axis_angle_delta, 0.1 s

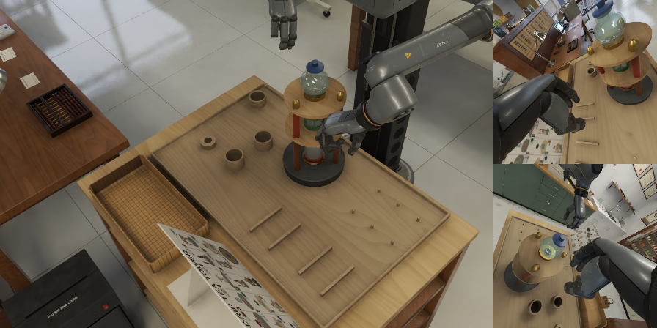R 439 91 425, 9 -3 -100, 49 87 2, 34, tips 16 21 124, 26 71 125, 6 72 125, -13 40 67. L 519 397 318, 0 0 -100, -49 87 0, 34, tips 16 -22 124, 26 -72 124, 6 -72 125, -13 -40 66. Base. Camera 1092 943 1173, -33 -57 -75, -81 58 -9

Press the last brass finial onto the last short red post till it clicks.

right position: 3.3 -3.3 -1.9; rotation: 0.33 0.95 0.00 2.9; thumb: 0.0 0.0 0.0; index: 0.0 0.0 0.0; middle: 0.0 0.0 0.0; ring: 0.0 -0.1 -0.1
left position: 0.0 0.0 0.0; thumb: 0.0 0.0 0.0; index: 0.0 0.0 0.0; middle: 0.0 0.0 0.0; ring: 0.0 0.0 0.0
base: 0.0 0.0 0.0
